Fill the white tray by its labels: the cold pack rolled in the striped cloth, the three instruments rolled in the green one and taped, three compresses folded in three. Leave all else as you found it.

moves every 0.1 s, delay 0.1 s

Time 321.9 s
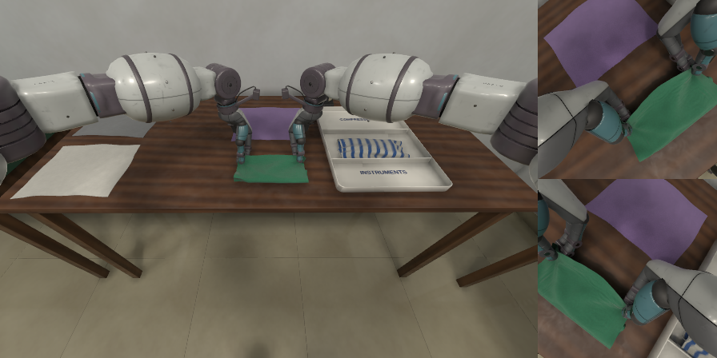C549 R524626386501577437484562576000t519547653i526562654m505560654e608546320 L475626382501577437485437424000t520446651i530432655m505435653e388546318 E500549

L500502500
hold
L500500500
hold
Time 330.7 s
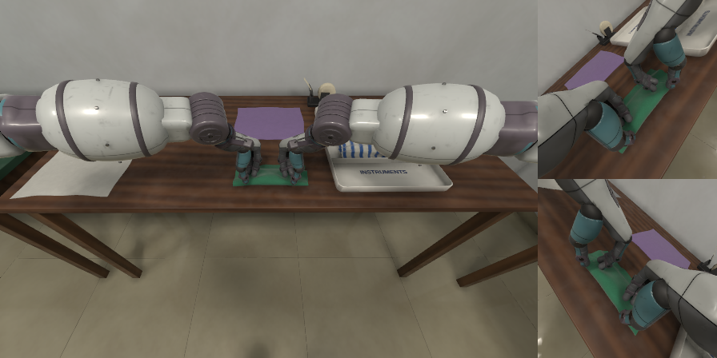C549 R516623362500599483457515589021t521538653i530579654m506579654e632546303 L482623361500599483458484410020t521462653i530422654m506422654e365544302 E500549

R500500491 L500500492
R500499492 L500500492
R500501493 L500500492
R500500495 L500500495
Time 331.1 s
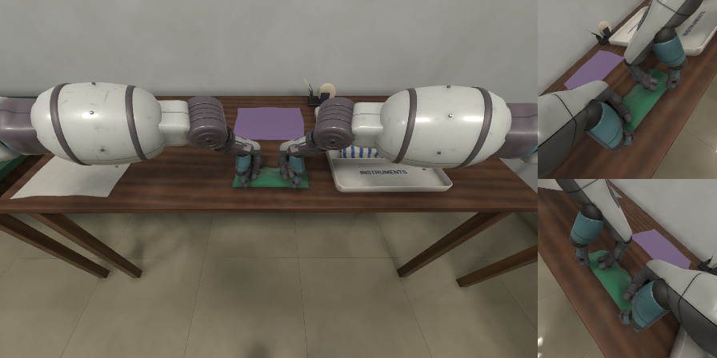C549 R516623358500599483457515589021t521538653i530579654m506579654e633545302 L482623357500598483459484410020t521462653i530422654m506422654e364544301 E500549

L501500497
hold
hold
hold
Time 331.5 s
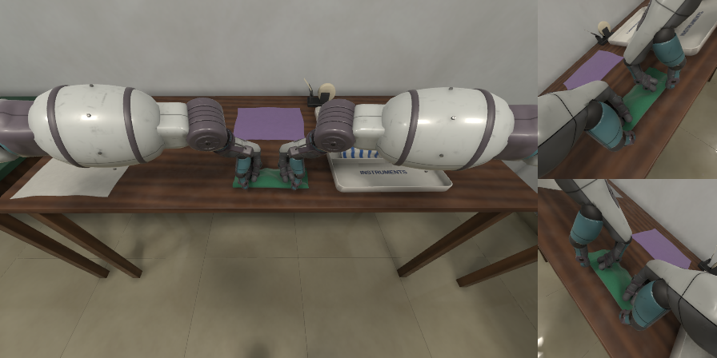C549 R516623357500599483457515589021t521538653i530579654m506579654e634546301 L482623356500598483458484410020t521462653i530422654m506422654e364544301 E500549

R500500497 L500500497
R500501495 L500500494
R500501493 L500501492
R500501492 L499501492
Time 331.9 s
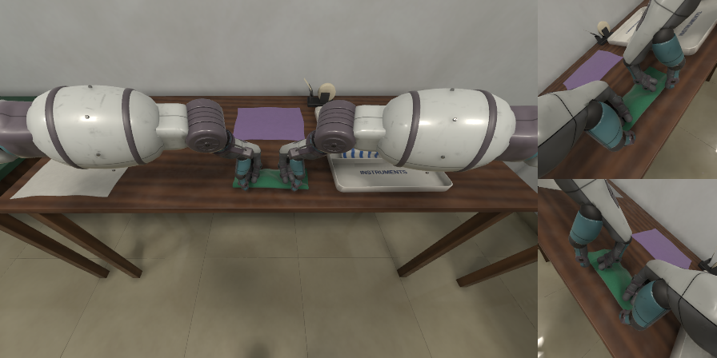C549 R516623356500599483457515589021t521538653i530579654m506579654e634546301 L483623354500598483458484410020t521462653i530422654m506422654e364544300 E500549

R500501491 L499501492
R500501491 L500501492
R500501493 L500501493
R500500495 L500500495
